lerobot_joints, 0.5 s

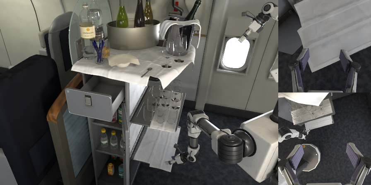R joints 170 10 71 12 -78 144, 551 -263 1297, 37 35 -86, 55 -83 -10, 96. L joints 75 -18 82 45 54 170, 536 180 464, 64 34 -69, 34 -93 -15, 71. Torso joints 539. Camera -370 947 1804, 73 -41 -55, -47 -88 2
{"right_j1.pos": 170.1, "right_j2.pos": 10.1, "right_j3.pos": 71.0, "right_j4.pos": 12.1, "right_j5.pos": -77.7, "right_j6.pos": 144.0, "right_grip.pos": 100, "left_j1.pos": 74.9, "left_j2.pos": -18.5, "left_j3.pos": 81.8, "left_j4.pos": 45.5, "left_j5.pos": 54.2, "left_j6.pos": 169.7, "left_grip.pos": 74, "t1.pos": 539.0}

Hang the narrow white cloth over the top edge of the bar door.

{"right_j1.pos": 170.1, "right_j2.pos": 10.1, "right_j3.pos": 71.1, "right_j4.pos": 12.1, "right_j5.pos": -77.6, "right_j6.pos": 144.0, "right_grip.pos": 100, "left_j1.pos": 68.3, "left_j2.pos": -20.3, "left_j3.pos": 64.8, "left_j4.pos": 63.6, "left_j5.pos": 54.3, "left_j6.pos": 168.6, "left_grip.pos": 74, "t1.pos": 539.0}
